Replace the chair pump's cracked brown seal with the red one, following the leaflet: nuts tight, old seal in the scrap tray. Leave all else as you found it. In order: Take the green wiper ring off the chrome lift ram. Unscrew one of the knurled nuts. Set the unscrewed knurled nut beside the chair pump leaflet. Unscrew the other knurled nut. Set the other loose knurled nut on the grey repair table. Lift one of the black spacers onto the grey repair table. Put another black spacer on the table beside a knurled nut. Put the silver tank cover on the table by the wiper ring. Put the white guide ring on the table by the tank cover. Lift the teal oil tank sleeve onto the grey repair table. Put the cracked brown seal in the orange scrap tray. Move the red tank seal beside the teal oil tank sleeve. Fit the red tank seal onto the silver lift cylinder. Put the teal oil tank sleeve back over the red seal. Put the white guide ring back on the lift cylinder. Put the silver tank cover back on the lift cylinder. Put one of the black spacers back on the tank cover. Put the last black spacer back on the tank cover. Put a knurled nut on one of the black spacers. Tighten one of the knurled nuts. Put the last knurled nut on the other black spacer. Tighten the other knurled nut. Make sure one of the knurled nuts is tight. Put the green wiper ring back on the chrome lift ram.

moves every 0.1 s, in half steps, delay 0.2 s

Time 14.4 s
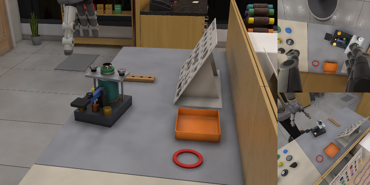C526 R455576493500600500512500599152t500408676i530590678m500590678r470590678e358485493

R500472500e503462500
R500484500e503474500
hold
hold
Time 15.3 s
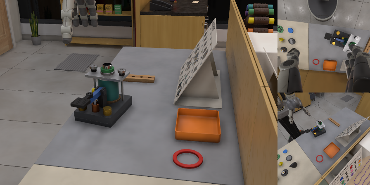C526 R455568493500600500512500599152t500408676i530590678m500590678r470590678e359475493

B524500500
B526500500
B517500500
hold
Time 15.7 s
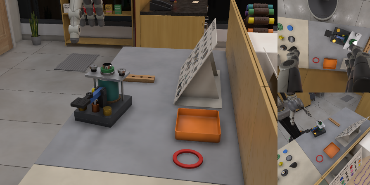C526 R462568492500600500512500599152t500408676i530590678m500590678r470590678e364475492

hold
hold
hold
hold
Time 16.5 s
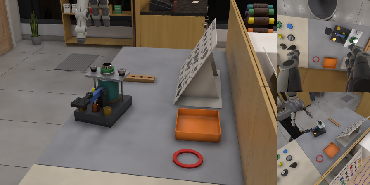C526 R465568491500600500512500599152t500408676i530590678m500590678r470590678e369475491

hold
Ri500503499r500503499
Ri500513494r500513494
Ri500520490r500520490
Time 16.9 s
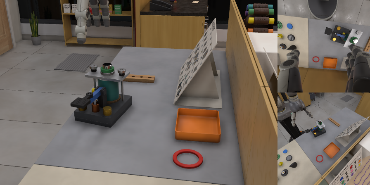C526 R465568491500600500512500599152t500408676i530590678m500590678r470590678e369475491

Ri500527483r500527483
Ri500521485r500521485
Ri500513490r500513490
Ri500507494r500507494
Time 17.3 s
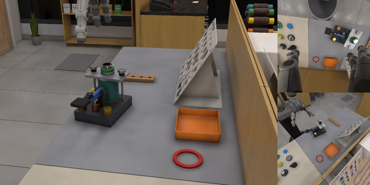C526 R465568491500600500512500599152t500407676i530615665m500590678r470615665e369475491

hold
Rt500501500m500499500
R501508513500502500500t500509500m500491500
R503518533500504500500t500512500m500488500
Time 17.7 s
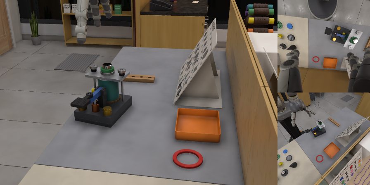C526 R465568491500600500512500599152t500407676i530624657m500590678r470624657e369475491

R504530555500506500500t500511499m500489499
R506540573500508500500t500509499m500490499
R507544580501510499500t500507500m500489500
R507544582501510499500t500507500m500488500
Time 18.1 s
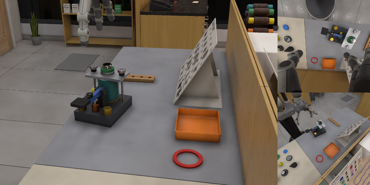C526 R465573500500600500516500599133t500420676i530625657m500576678r470625657e370476492

R506544581501510499500t500507500m500488500
R506544581501510499500t500507500m500488500
R506546578501510499500t500508500m500488500
R507546580501510499500t500508499m500489500
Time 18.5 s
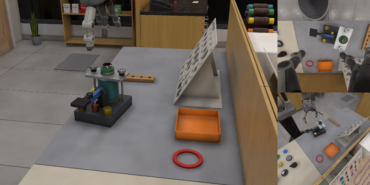C526 R467584519500600500525500597110t500428676i530625657m500562678r470625657e377478496

R507544580501510499500t500509500m500495500
R506542578501508499500t500509500m500496500
R504540567501508499500t500510500
R503538554501508499500t500510500
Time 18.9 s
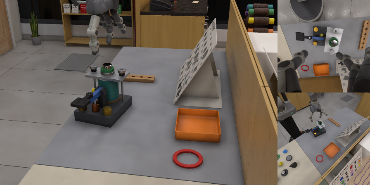C526 R468594537500600500533500595091t500437676i530625657m500551678r470625657e385482501

R505532538501506499500t500499500m500497500
R503526524t500502500i500497503m500491500r500497503
R499518511501502499500t500499500i500500501m500499500r500500501
Rt500505500i500498501m500496500r500498501
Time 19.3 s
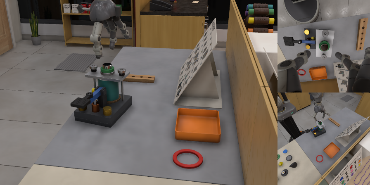C526 R469602548500600501537499593081t500444676i530625657m500548678r470625657e392486506

R500500500t500505500i500501499m500504500r500501499
Ri500502498r500502498
R500500500
Ri500504496r500504496
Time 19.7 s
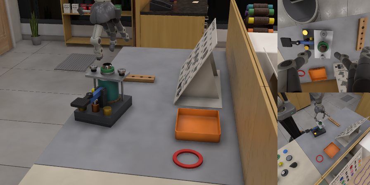C526 R469603549501600501538499592075t500447676i530621660m500546678r470621660e393486507

hold
hold
R501518499i500504496r500504496
R501536499
R500548500i500503497
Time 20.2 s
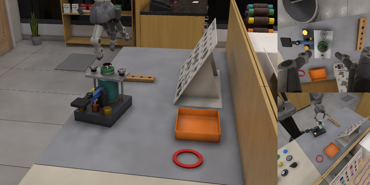C526 R469604549501600501538498592076t500449676i530622660m500548678r470622660e393486507

R500548500
R500544500
R500534500
R497526500
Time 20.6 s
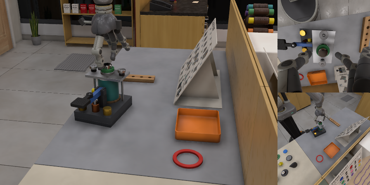C526 R469614549500600501538499592076t500449676i530621660m500548678r470622660e397489508

R500516500i500503497
R500506500
hold
Ri500503497
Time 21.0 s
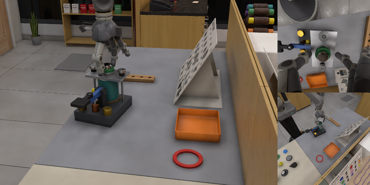C526 R469619549501600501538499592076t500449676i530621661m500548678r470622660e400491509

R500500500
Rt500504500i500505495m500496500r500503497
Rt500505500m500495500
Rt500505500m500495500
Rt500505500m500495500
Rt500505500m500495500
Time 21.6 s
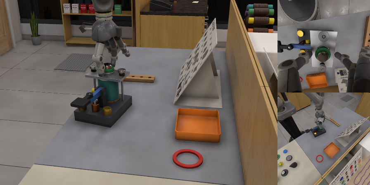C526 R469620549501600501538499592071t500451676i530619662m500545678r470621660e400491509

Rt500505500m500495500
Rt500505500m500495500
Rt500505500m500495500
Rt500506500m500495500
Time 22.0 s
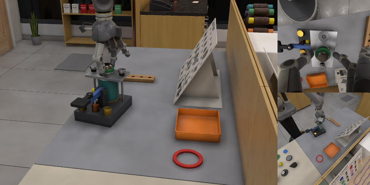C526 R469620549501600501538499592060t500456676i530619662m500540678r470621660e400491509

Rt500506500m500495500
Rt500500499m500495500
Rm500495500
Rt500508498i500504496m500491497r500502498
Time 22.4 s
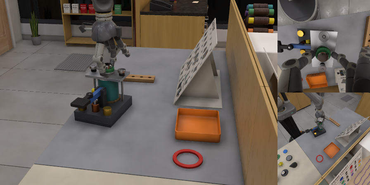C526 R469620549501600501538499592050t500461676i530619662m500534678r470621660e400491509

Rt500516497i500501500m500482495r500499501
Rt500522495i500497503m500475491r500495504
R500496500t500520495i500494505r500493505
R500494500t500520495i500492506m500474491r500492506
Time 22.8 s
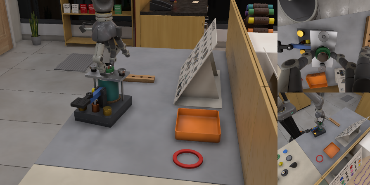C526 R469620549501600501538499592047t500461676i530619662m500531678r470620661e400491509

R500490500i500493505r500492505
R500486500i500495503r500492505
R500484500t500519495r500493505
R500484500501500501500i500502499r500492504
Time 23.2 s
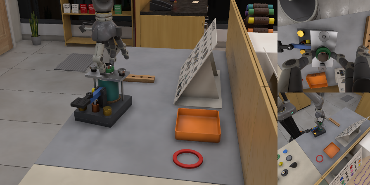C526 R469619549501600501538499593046t500463676i530609669m500531678r470611668e399491509

R500482500r500496502
R500480500
R500480500r500497501
R500482500
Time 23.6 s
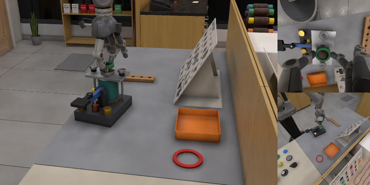C526 R469615549500600502538498593046t500463676i530605672m500531678r470601674e398490508

Ri500501499r500495502
R499496499r500496502
hold
hold
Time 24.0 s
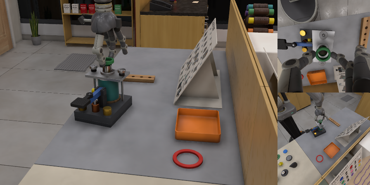C526 R469611549500600502538498593046t500463676i530607671m500531678r470598675e396489508

R509486489
R524474476
R542476457
R557486441
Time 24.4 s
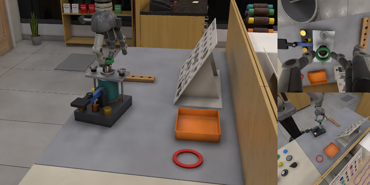C526 R470610548500600502538498593046t500463676i530603673m500531678r470595676e396489507

R564500434
R564514434
R560532438
R554548443
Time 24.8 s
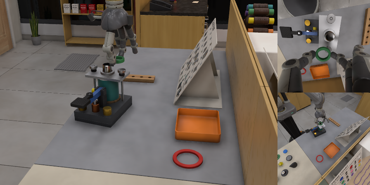C526 R482607536500600502538498593046t500463676i530603673m500531678r470595676e400491503

R543566456
R534578464
R530582470
R528584472
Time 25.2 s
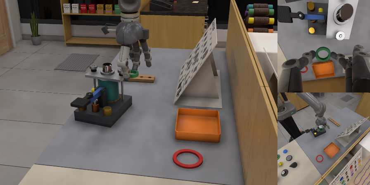C526 R494617524499600502538498593046t500463676i530603673m500531678r470595676e411500499

R527584473
R525580474
R521570478
R515560481
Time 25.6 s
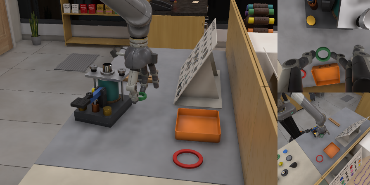C526 R500636517499600502538499593046t500463676i530603673m500531678r470595676e421511497

R511544488
R506532495
R501516499
hold
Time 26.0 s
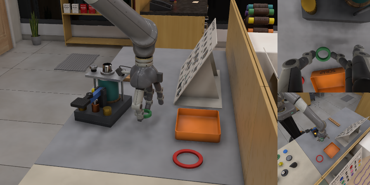C526 R504650513500600502538498592046t500463676i530603673m500531678r470595676e428521495

hold
hold
hold
R500512500
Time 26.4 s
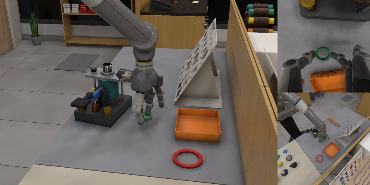C526 R504652513500600502538498593046t500463676i530603673m500531678r470595676e428522495

R499522499
R499526499499500499500
R500522500
R499516501
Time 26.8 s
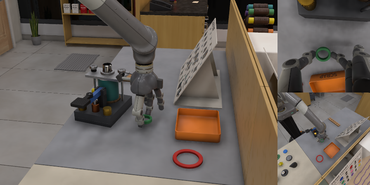C526 R504655513500600502538498592046t500463676i530603673m500531678r470595676e429523495

R500510500
R500506500
hold
hold
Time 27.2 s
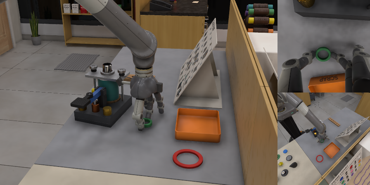C526 R504658513501600501538499592046t500463676i530603673m500532678r470595676e430525496

Rt500509498i500502499m500486496
Rt500500501i500501500m500499500
Rt500498500m500501500
Rt500497500m500502500
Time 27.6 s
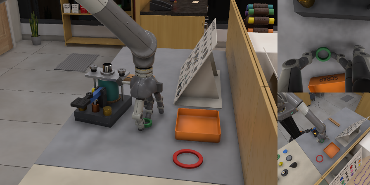C526 R504658513501600501538499593046t500463676i530603673m500532678r470595676e430525496

Rt500496500i500499501m500502500
Rt500491500i500506497m500508500r500508496
Rt500486500i500513491m500512500r500517491
Rt500486500i500514490m500509500r500520488
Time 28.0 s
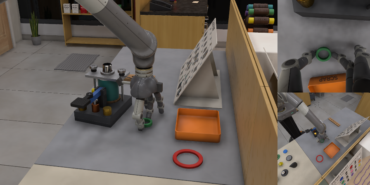C526 R504658513501600501538499593052t500461676i530604673m500536678r470595676e430525496

Rt500488500i500508494r500519487
Rt500492500i500505496
R499496499t500495500i500506495r500508493
R499486499t500499500i500508493m500499500r500505496
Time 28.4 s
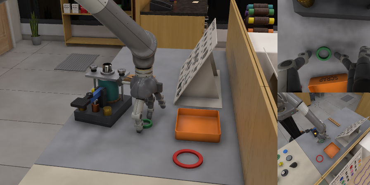C526 R504658513501600501538499593074t500447676i530616664m500545678r470618662e430525496

R500476500t500507500i500504496m500493499r500501499
R500468500t500511500i500498502m500487498r500497502
R500474500t500505500i500502498m500502500r500502498
Rt500502500
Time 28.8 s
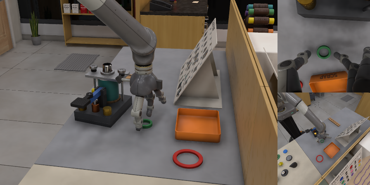C526 R504655513501600501538498593070t500448676i530622659m500541678r470623659e429523496

R500498500
hold
hold
R492480510500504500500t500508500m500491500
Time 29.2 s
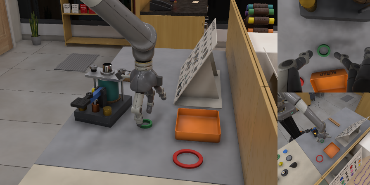C526 R504652513501600501538498593069t500452676i530624657m500545678r470624657e428521495

R485460522501510501500t500512500m500489500
R477440531500516500500t500501500m500499500
R473428535500522500500t500504499i500498502m500494499r500498502
R472422541501522501500t500503500i500501500m500496500r500501500
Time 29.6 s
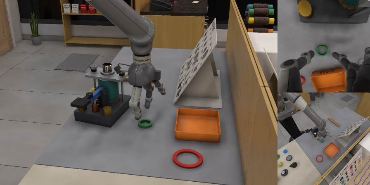C526 R502646516501600502543498590055t500459676i530624657m500537678r470625657e426518497

R472424541501522501500t500505500
R471426540499522501500t500504500
R470426541499522501500i500499501m500496499r500499500
R468432548501520501500t500506499i500497502m500490498r500497503
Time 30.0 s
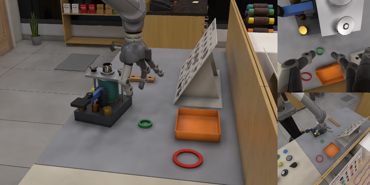C526 R496629525502600502558497582049t500462676i530624657m500534678r470625657e417506501

R465444551500520503500t500501500i500501499m500498500r500501499
R468460548499518501500m500504501r500504496
R469476544500514500500t500499501r500503497
R474488534501510501500
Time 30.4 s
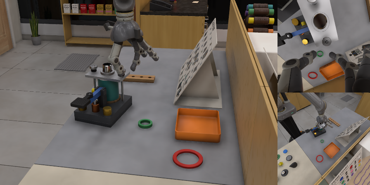C526 R488615535502600501570498571040t500465675i530623658m500529677r470622659e407497506

R482494525500508503500
R491498514
hold
hold
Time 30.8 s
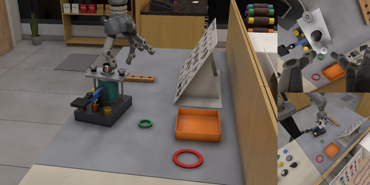C526 R483613542501600501576498565046t500464676i530625657m500533678r470624657e403494510

hold
hold
hold
R500514500
R501526499
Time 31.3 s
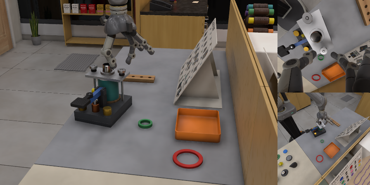C526 R483613543501600501576499566046t500464676i530625657m500533678r470624657e403494510

R503528500
R503524500
R499520499501500499500
R499514499
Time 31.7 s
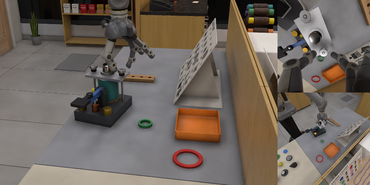C526 R484617543501600501576499566046t500464676i530625657m500533678r470624657e405496511

R500506500
hold
hold
hold
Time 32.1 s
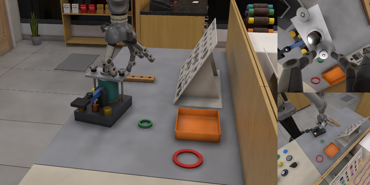C526 R483620542501600502575498566046t500464676i530625657m500533678r470624657e406497511

Rt500505500m500496500
Rm500495500
Rt500505500m500495500
Rt500505500m500495500
Rt500505500m500495500
Rt500505500m500495500
